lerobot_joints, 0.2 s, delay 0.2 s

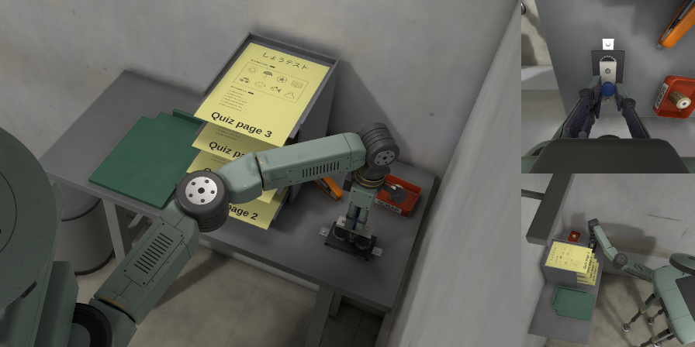R joints -63 102 92 50 79 96 38, 761 408 889, 0 0 -100, 43 90 0, 21. Torso joints 596. Base. Camera 461 -417 1982, 6 66 -75, 100 -3 5
{"j1.pos": -62.6, "j2.pos": 102.2, "j3.pos": 92.2, "j4.pos": 49.8, "j5.pos": 79.2, "j6.pos": 96.1, "j7.pos": 37.6, "grip.pos": 18, "t1.pos": 596.4, "forward.pos": 0.0, "left.pos": 0.0, "turn_left.pos": 0.0}

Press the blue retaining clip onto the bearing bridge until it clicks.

{"j1.pos": -62.5, "j2.pos": 102.3, "j3.pos": 92.2, "j4.pos": 49.5, "j5.pos": 79.2, "j6.pos": 96.2, "j7.pos": 37.8, "grip.pos": 37, "t1.pos": 596.8, "forward.pos": -0.1, "left.pos": 0.1, "turn_left.pos": 0.0}
